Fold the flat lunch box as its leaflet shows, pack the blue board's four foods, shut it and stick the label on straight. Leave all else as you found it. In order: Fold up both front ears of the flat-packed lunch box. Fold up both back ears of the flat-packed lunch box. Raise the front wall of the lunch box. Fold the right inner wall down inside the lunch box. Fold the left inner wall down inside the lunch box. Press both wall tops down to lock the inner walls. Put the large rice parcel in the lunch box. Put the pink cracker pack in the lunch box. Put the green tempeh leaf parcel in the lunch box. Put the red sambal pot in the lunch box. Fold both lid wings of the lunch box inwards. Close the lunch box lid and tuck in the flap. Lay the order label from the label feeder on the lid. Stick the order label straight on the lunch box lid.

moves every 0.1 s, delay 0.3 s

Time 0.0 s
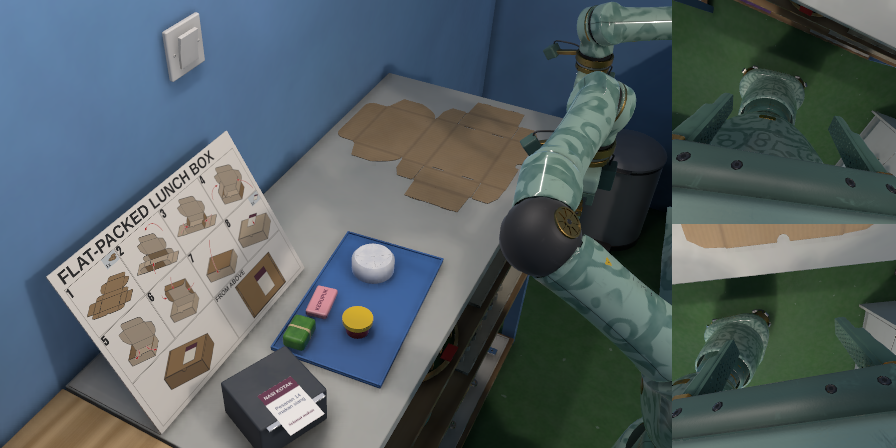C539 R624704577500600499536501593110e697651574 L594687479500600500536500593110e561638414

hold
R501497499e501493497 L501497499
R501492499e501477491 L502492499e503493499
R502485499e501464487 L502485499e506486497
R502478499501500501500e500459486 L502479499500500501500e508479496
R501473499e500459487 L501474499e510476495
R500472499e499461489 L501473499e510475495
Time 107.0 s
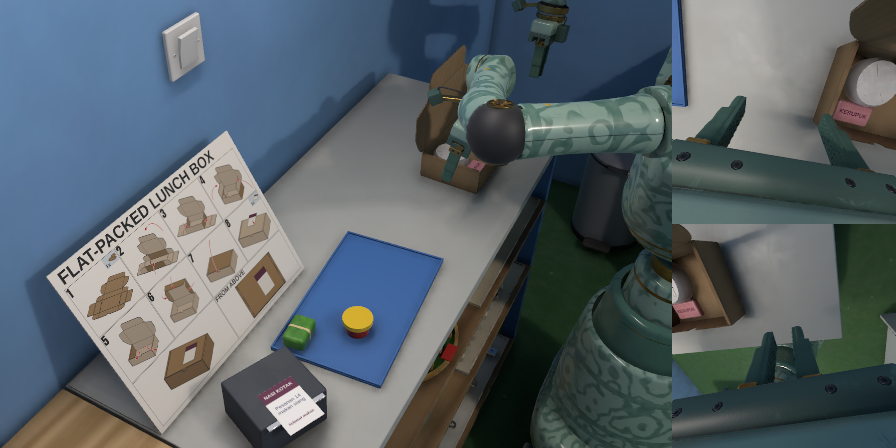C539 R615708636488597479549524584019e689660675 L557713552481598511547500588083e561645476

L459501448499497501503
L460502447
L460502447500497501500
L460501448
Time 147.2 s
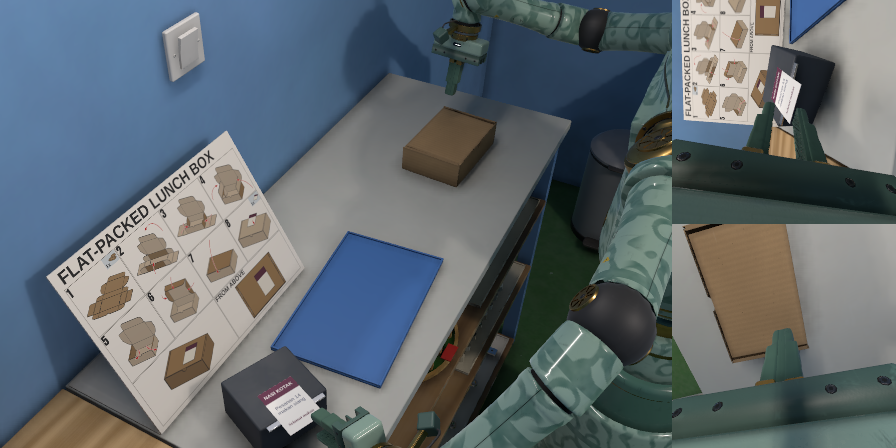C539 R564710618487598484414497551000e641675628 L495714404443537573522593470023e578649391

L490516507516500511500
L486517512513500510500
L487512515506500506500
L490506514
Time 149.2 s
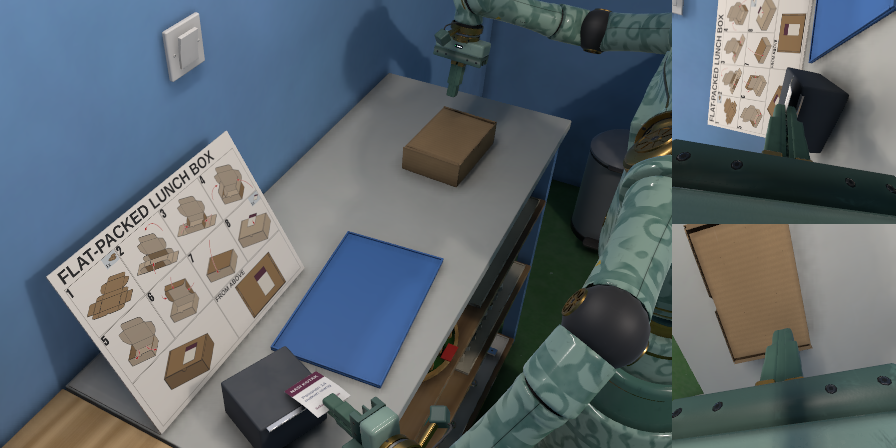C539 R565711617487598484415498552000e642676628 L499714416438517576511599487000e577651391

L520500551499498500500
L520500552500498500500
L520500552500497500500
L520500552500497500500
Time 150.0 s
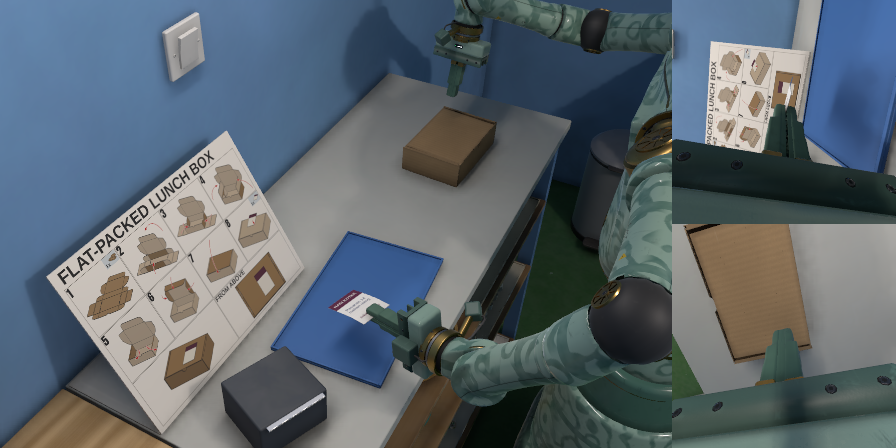C539 R565710617487598484415497552000e642676628 L516714462431518570513598487000e581646389

L519500551499497499500
L520500551499497499500
L520500551499497500500
L520500551500497500500e470532535
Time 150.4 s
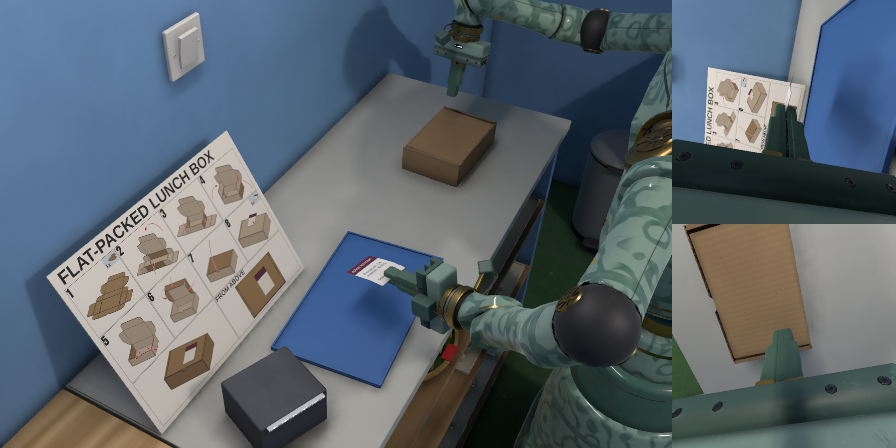C539 R565710617487598484415497552000e642676628 L523714481429518568513598488000e575652393

L519500550500497500500e471533542
L519499551500497500500
L520500552500497500500
L520500552500497500500
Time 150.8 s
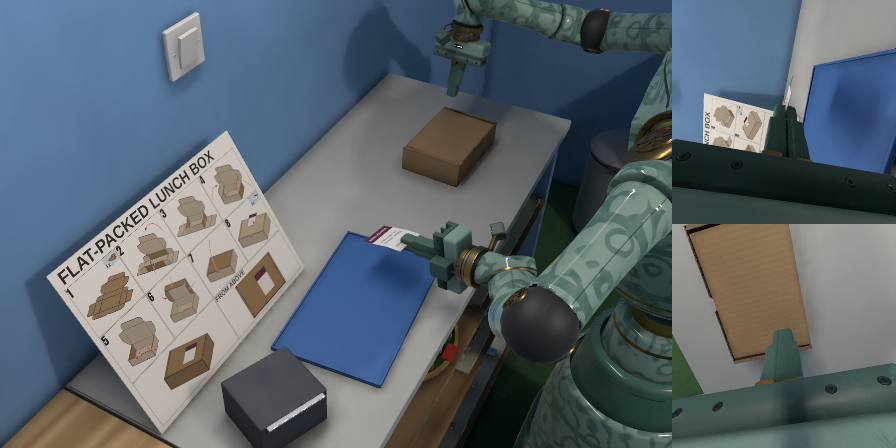C539 R565710617487598484415497552000e642676628 L531714503426519565514598488000e563665404

L520500550500497500500e492537555
L520499550500497500500e496534557
L520499551500497500500e503533558
L520499551500497499500e509530557
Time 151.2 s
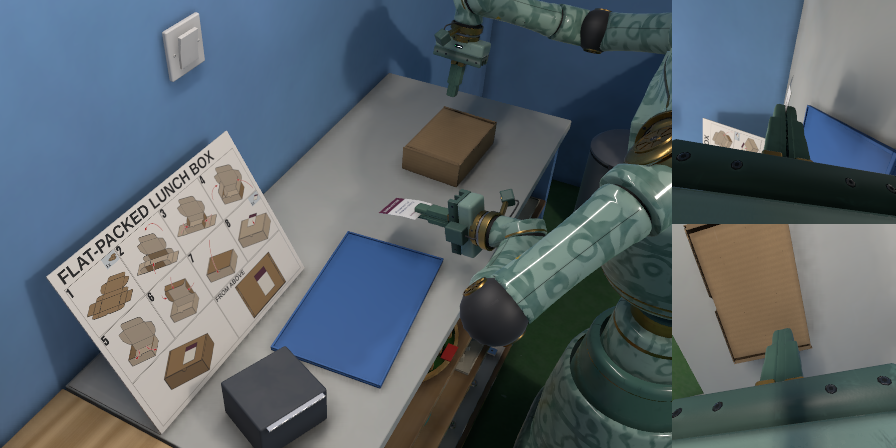C539 R565710617487598484415497552000e642676628 L540714527423519561515598488000e554684430

L520499551500497499500e513526556
L520499551500497500500e517523557
L520500551500497500500e520518556
L520500551500498500500e522513555
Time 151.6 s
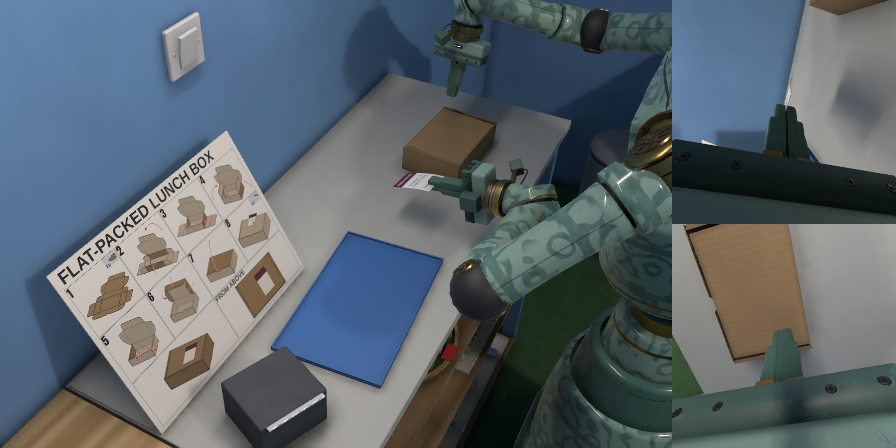C539 R565710617487598484415497552000e642675628 L547714546421520558516598489000e556694449

L520499551500498500500e524508553
L520499551500498500500e526504553
L520500551500498500500e528499552
L521502551499498499500e529494550
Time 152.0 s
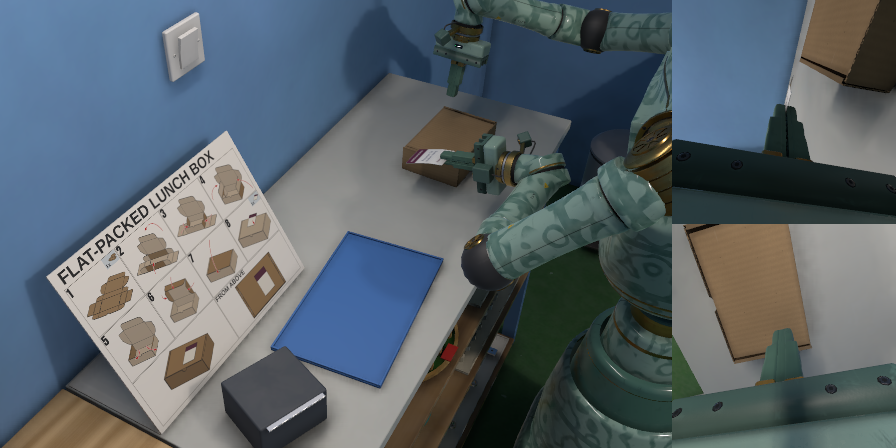C539 R565711617487598484415497552000e642676628 L556714571418520553517598489000e566703478

L522504550499499498500e530490548
L522505548499500498500e530487544
L518505538e525487534
L513504527500501499500
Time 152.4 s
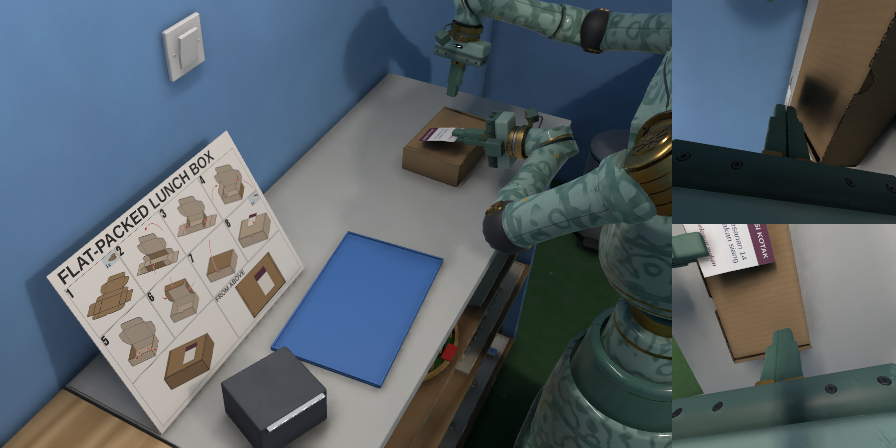C539 R565710617487598484415497552000e642676628 L565715592416522550518598489000e579701500

L507502514500501499500
hold
L499500500
hold
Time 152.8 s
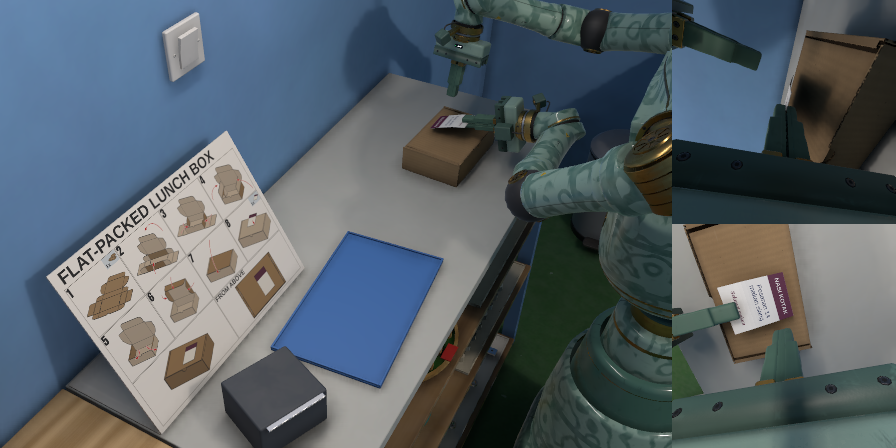C539 R565710617487598484415497552000e642676628 L571717604416523550520597488000e587697510

hold
hold
R497508494503501498500 L502503499500501500500
R493516488506501496500 L503506499
R491521485508500495500 L503507498500501499500
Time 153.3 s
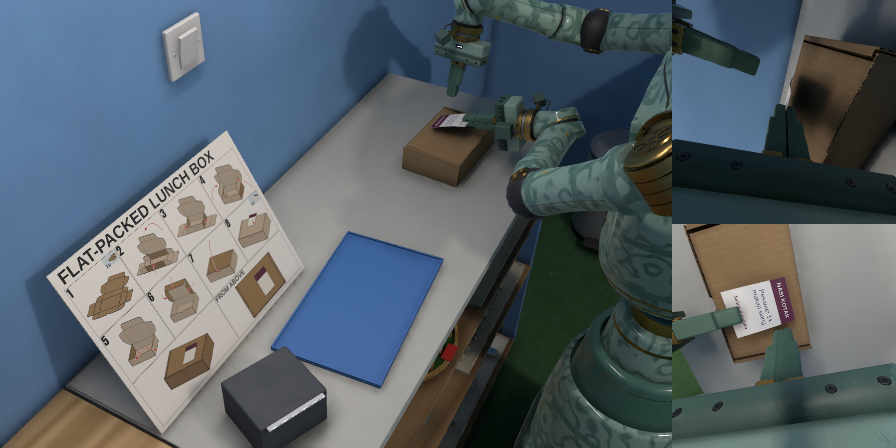C539 R565711617487598484415497552000e642676628 L571717605417523550520597488000e588697511

R491521486508500495500 L503506498
R493523489506500497500 L503505498
R495523493504500499500 L502504499
R498520497 L502502500
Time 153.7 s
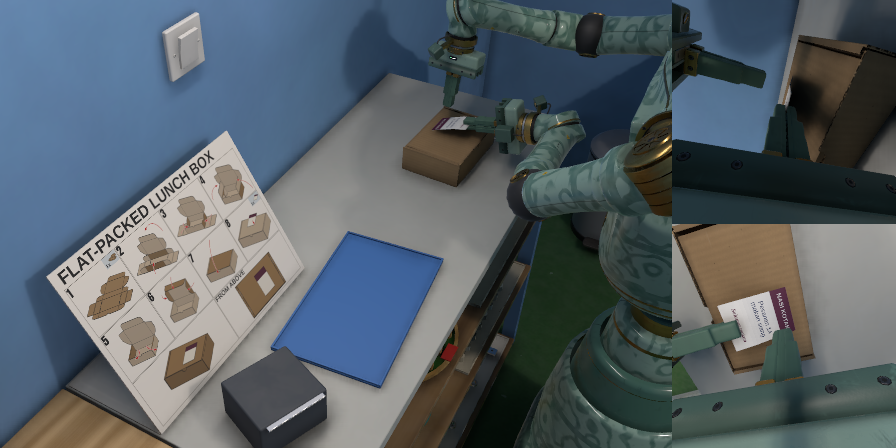C539 R562717612493599492415498552000e636678623 L572719604418524551521597488000e588698510

R499514498 L501500500500501500512
R500507499500500500500
hold
hold
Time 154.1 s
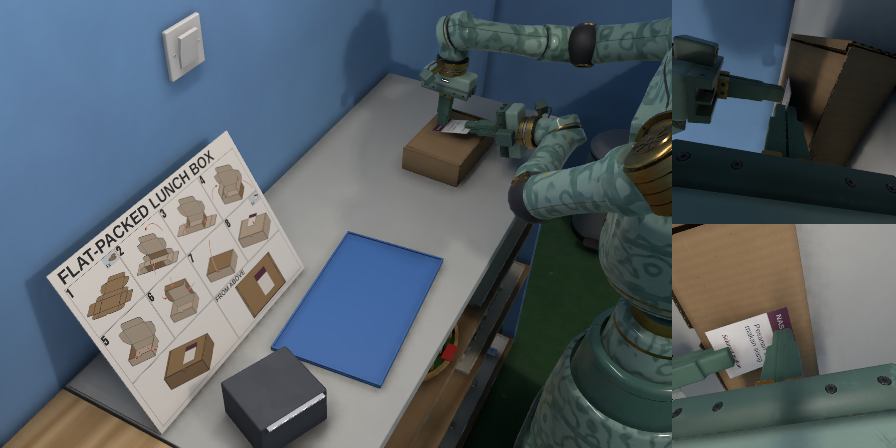C539 R560726610495600497415497552000e635681620 L572721604418524551521597487000e589698510

L501500499
L511496491
R500505499 L519492482500499500504
R500498499 L514491474
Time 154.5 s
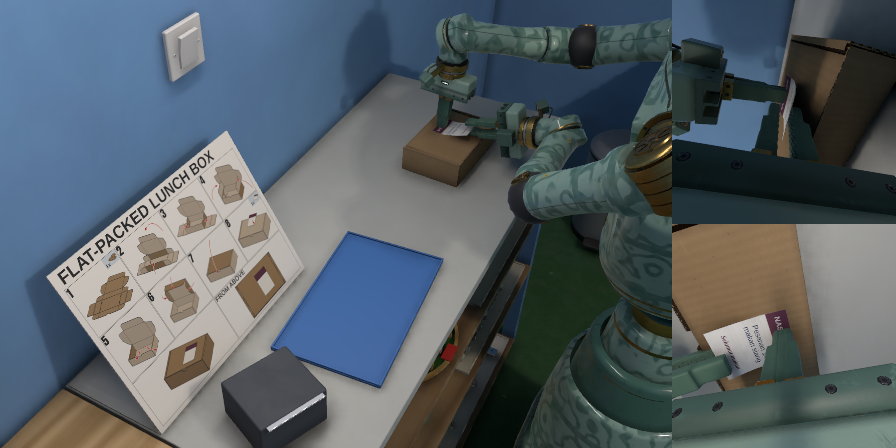C539 R560726610495600497415497552000e634681620 L573721604418524552520597487012e588698510

R503490498 L502492469500500500507e489513477
R512489492 L492492466e481510473
R521495486 L487492465499499500511e480508472
R518504489 L482494466498499499500
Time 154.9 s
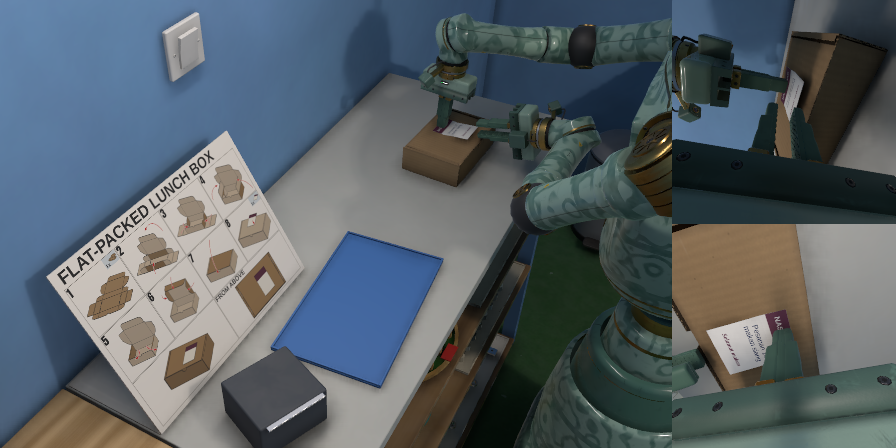C539 R560726610495600497415497552000e634681620 L578718598418524552521597487016e589703505

R507509496 L477495469498499497511
R501511499 L474495469498499497500
R500509499 L476495470498500497505
R501506500 L481495475498500497500
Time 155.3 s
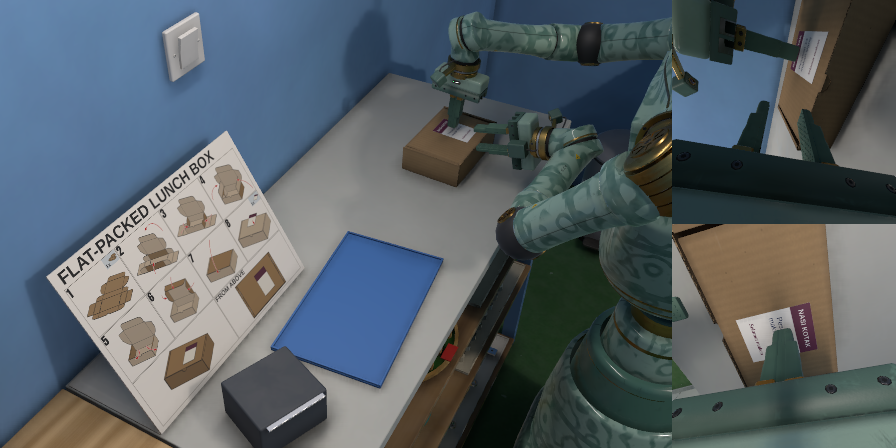C539 R566724606494600497415497552000e639681623 L574715584419526552522597486034e581706493

R501505500 L485497483e487497484
R501498500 L491499492
R503491498 L497499498500499500500
R513489492
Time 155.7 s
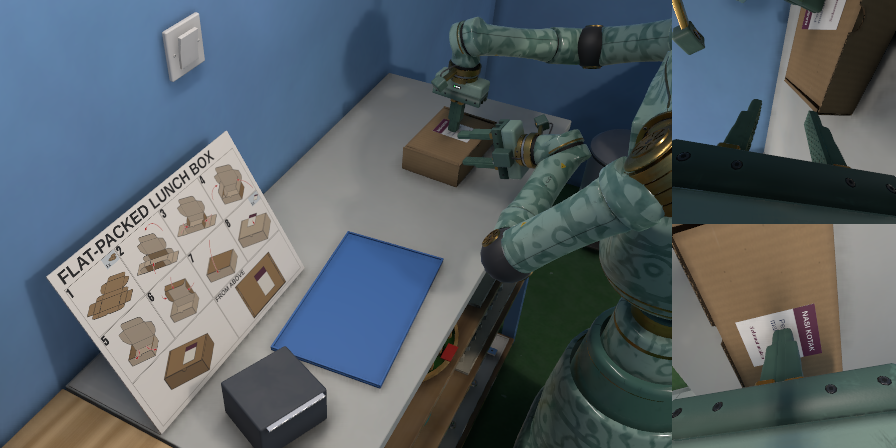C539 R566726606494600497415497552000e640682623 L564713571420531551526595483050e573707481

R523495485e515502507 L501499499
R519504489
R507508495
R500510499
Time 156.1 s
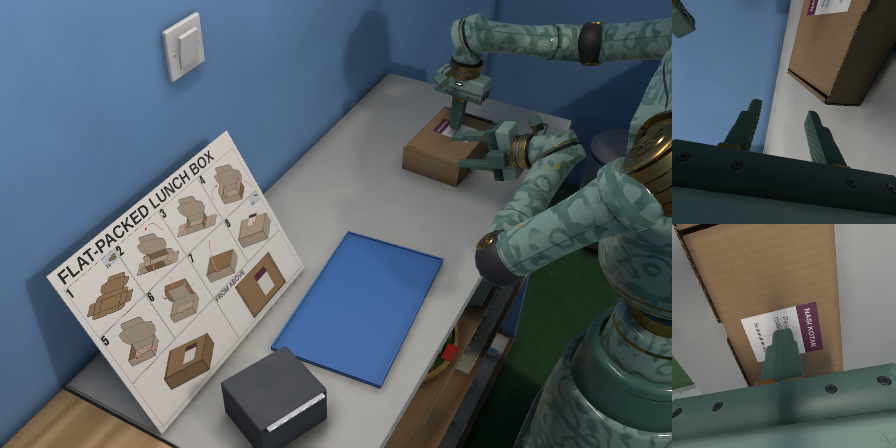C539 R570723604494600497415497552000e643682625 L562713569420532551527595483050e571707479

R500509500
R501506500
hold
hold
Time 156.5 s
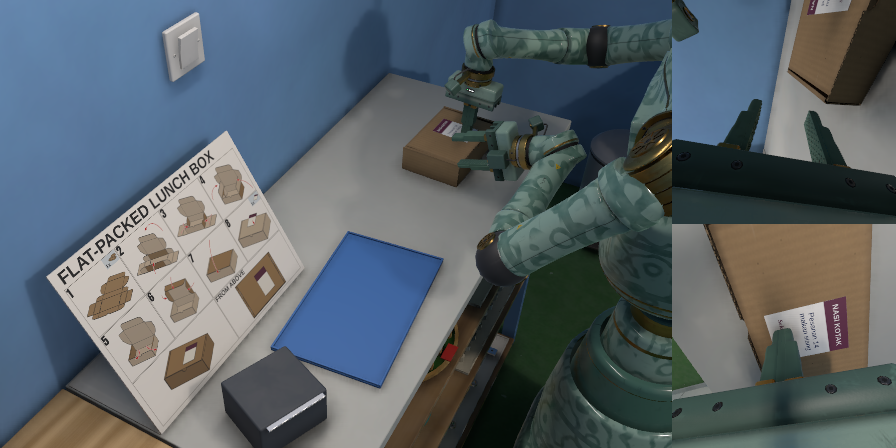C539 R573726602495600497415497552000e644684625 L562713569420532550527595483050e571707479

hold
hold
R502489501
R505473504499500500516
R510464511498501502500
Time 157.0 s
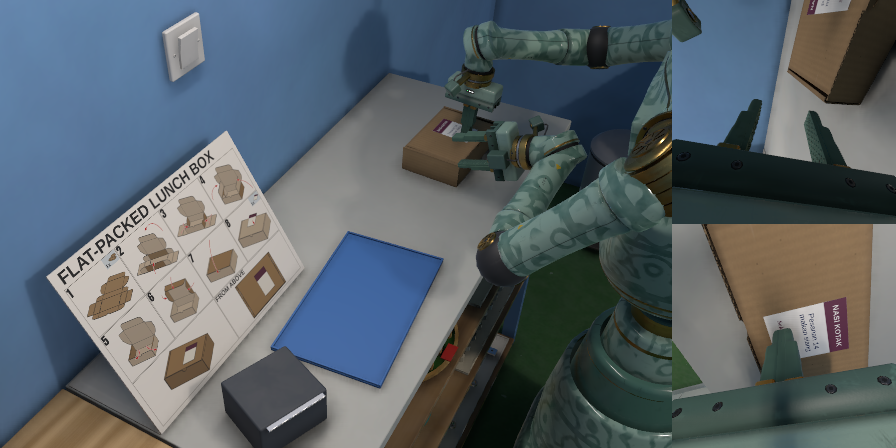C539 R573726602494600497415497552000e644684625 L562713569420532550527595483050e571706479

R517467517496503503521
R521471523494503504500
R523473526494503505517e533490515
R523474526494503505500
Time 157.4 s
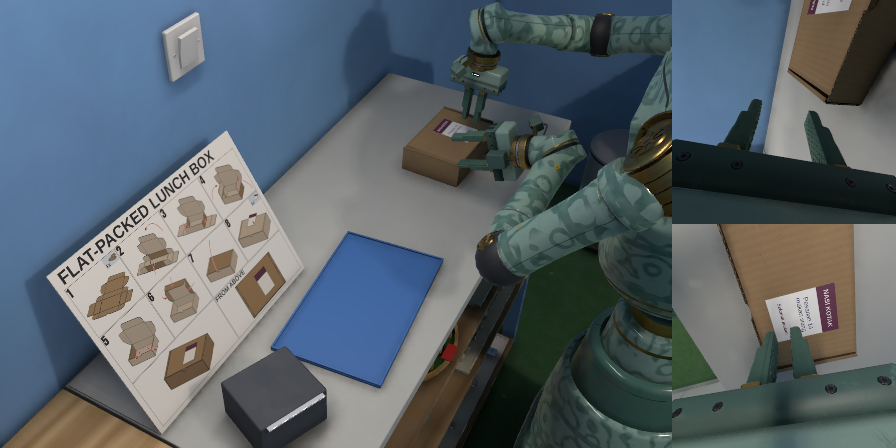C539 R577715606492600494416496554034e649676631 L562713569420532550527595483050e571707479

R522474525494503505509
R519479520495503504500
R514485514496502502500
R507492508498501501500
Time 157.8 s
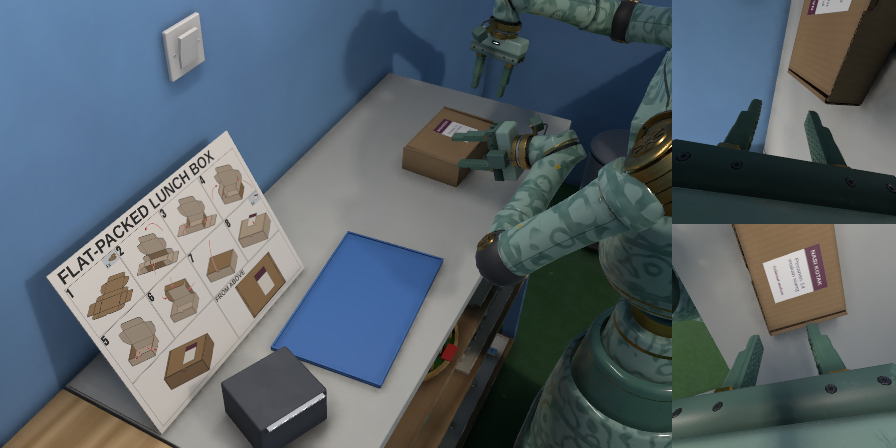C539 R585705616485598487418495558060e659673635 L562713569420532550527595483050e571706479

R502497503
hold
hold
L496488484498500497508
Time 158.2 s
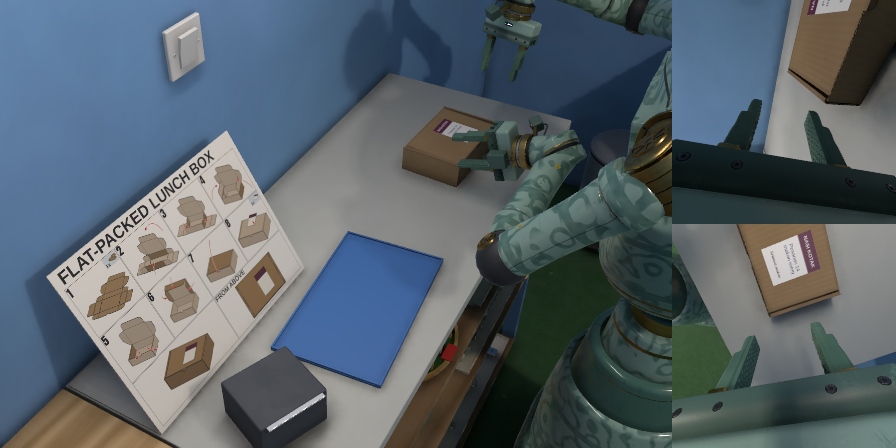C539 R589700621481597483420495560060e668669638 L562713569420532550527595483050e571706479

L492477469497500495516
R500499499 L489471461496499494500
L489472463496499494504e498503479
L491477470497499495500e499502485
L493483478498499496500e501503490
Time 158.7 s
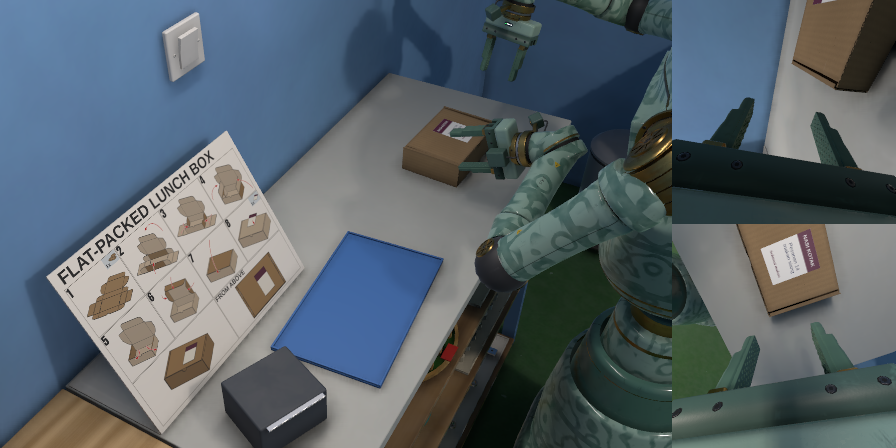C539 R589700621482597483420495560060e668669638 L560708563421536550531593481066e570707474

L496490488e502502496
L499496495499499500500
hold
hold
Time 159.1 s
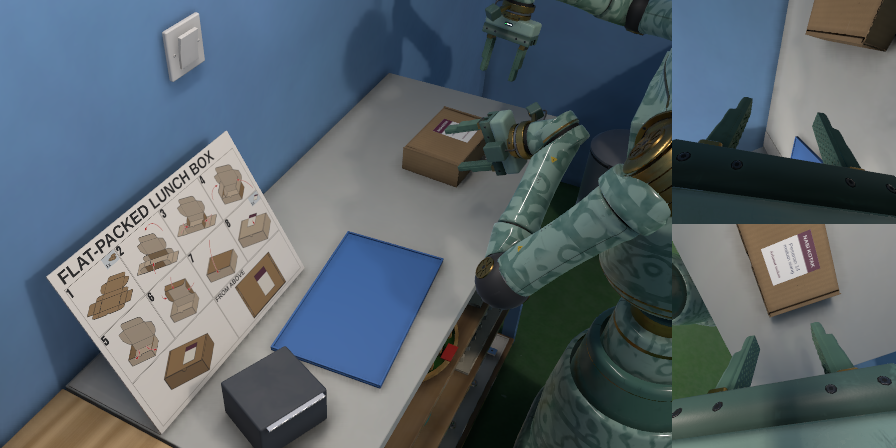C539 R589700621482597483420495560060e668669638 L557699551424545548538590477070e570708467

hold
hold
hold
hold
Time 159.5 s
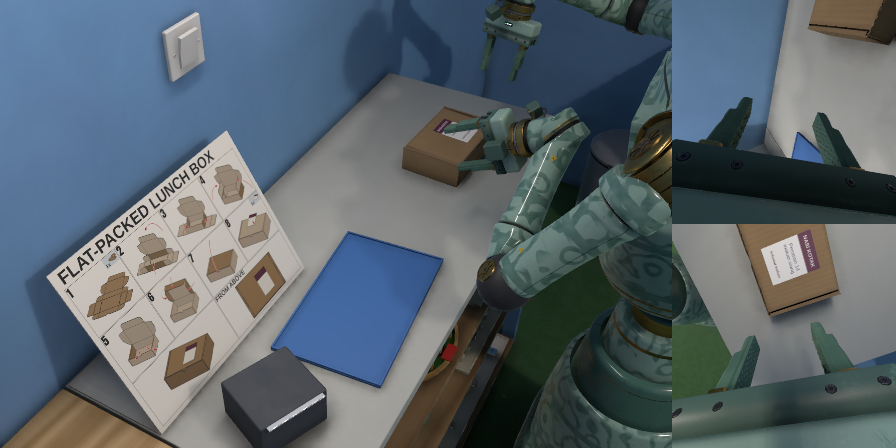C539 R589700621482597483420495560060e668669638 L556698549424545547538589476070e570709467

hold
hold
hold
hold
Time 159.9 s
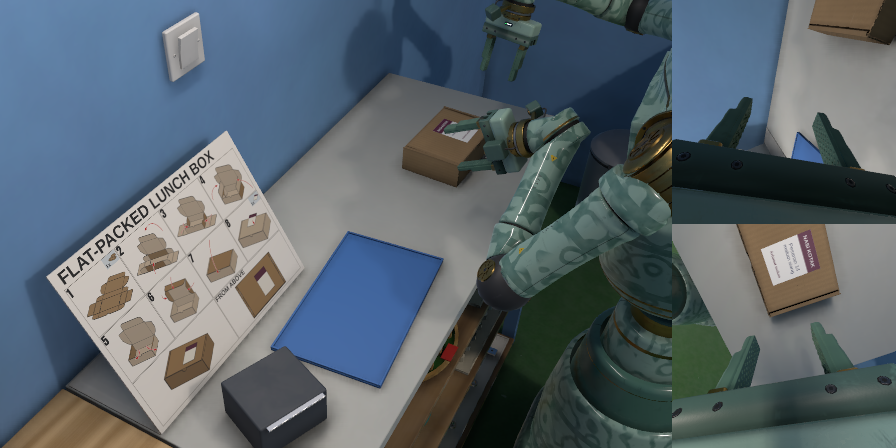C539 R589700621482597483420495560060e668669638 L557698549424545546538589476070e570709467

hold
hold
hold
hold
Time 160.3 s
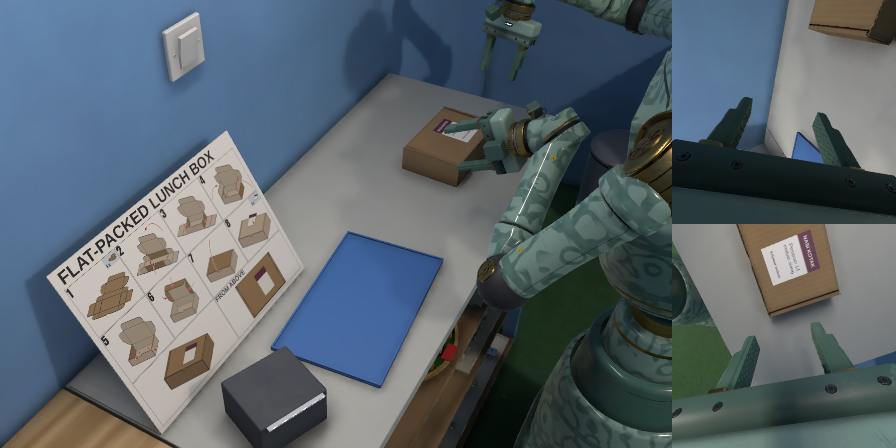C539 R589700621482597483420495560060e668669638 L557698549424545546538589476070e570709467

done
